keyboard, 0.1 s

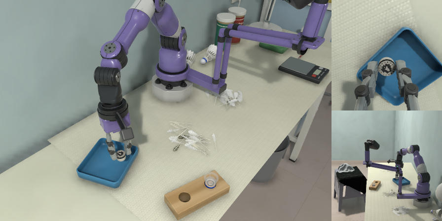R -110 530 509, 5 100 -8, -88 0 -48, 24. Camera 1357, 0 62 79, 100 -1 0

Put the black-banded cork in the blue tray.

> a7 w4 x5
